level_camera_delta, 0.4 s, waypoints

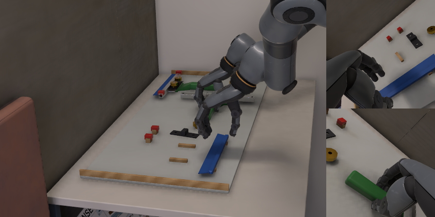R 120 624 1615, 0 100 -1, -96 0 28, 21, tips 16 27 123, 25 65 125, 6 65 125, -14 66 121. L 120 554 1270, 1 100 0, 96 -1 -28, 46, tips 17 -16 124, 26 -78 125, 6 -78 124, -15 -79 121. Camera 650, -2 36 93, 100 5 0

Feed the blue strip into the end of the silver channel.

R502457499500491500485t508550470i497467484m500483492r501491497 L500500500t500500500i500500500m500500500
